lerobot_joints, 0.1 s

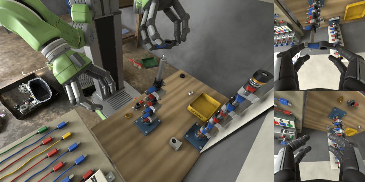R joints 43 -25 62 92 85 -130 -90, 470 -357 989, 62 24 -75, -37 93 -1, 50, tips 19 -33 147, 18 33 147, -18 33 147, -18 -33 147. L joints -48 -3 81 58 21 -121 -27, 513 -149 1121, 64 -19 -74, 29 96 0, 79, tips 19 50 146, 18 -45 147, -18 -36 146, -18 36 146. Torso joints 695. Base. Camera 693 -448 1285, -46 48 -75, 68 73 5
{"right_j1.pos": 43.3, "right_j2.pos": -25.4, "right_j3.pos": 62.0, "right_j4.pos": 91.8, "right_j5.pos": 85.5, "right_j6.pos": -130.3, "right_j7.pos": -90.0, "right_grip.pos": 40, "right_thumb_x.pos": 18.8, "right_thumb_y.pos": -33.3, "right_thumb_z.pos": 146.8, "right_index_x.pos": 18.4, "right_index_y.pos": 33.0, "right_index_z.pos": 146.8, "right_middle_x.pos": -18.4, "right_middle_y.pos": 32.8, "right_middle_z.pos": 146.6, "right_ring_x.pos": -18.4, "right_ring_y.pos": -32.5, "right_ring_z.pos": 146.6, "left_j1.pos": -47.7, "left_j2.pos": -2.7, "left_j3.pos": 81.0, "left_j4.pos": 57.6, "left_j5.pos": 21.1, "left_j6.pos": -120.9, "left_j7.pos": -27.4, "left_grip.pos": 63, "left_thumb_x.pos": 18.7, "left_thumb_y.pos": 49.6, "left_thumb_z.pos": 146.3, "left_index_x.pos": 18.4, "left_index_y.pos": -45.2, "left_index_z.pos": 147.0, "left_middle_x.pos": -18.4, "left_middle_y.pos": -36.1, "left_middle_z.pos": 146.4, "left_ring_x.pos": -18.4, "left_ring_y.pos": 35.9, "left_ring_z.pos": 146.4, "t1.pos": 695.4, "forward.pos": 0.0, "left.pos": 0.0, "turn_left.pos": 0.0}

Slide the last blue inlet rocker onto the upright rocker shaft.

{"right_j1.pos": 43.3, "right_j2.pos": -25.4, "right_j3.pos": 62.0, "right_j4.pos": 91.8, "right_j5.pos": 85.7, "right_j6.pos": -130.6, "right_j7.pos": -89.8, "right_grip.pos": 40, "right_thumb_x.pos": 18.8, "right_thumb_y.pos": -33.4, "right_thumb_z.pos": 146.8, "right_index_x.pos": 18.4, "right_index_y.pos": 33.1, "right_index_z.pos": 146.8, "right_middle_x.pos": -18.4, "right_middle_y.pos": 32.5, "right_middle_z.pos": 146.9, "right_ring_x.pos": -18.4, "right_ring_y.pos": -32.8, "right_ring_z.pos": 146.7, "left_j1.pos": -51.4, "left_j2.pos": 13.0, "left_j3.pos": 75.0, "left_j4.pos": 44.2, "left_j5.pos": 13.7, "left_j6.pos": -121.9, "left_j7.pos": -16.0, "left_grip.pos": 50, "left_thumb_x.pos": 18.7, "left_thumb_y.pos": 43.7, "left_thumb_z.pos": 146.3, "left_index_x.pos": 19.4, "left_index_y.pos": -35.9, "left_index_z.pos": 146.8, "left_middle_x.pos": -18.4, "left_middle_y.pos": -35.8, "left_middle_z.pos": 146.5, "left_ring_x.pos": -18.4, "left_ring_y.pos": 35.6, "left_ring_z.pos": 146.4, "t1.pos": 695.3, "forward.pos": 0.0, "left.pos": 0.1, "turn_left.pos": 0.0}
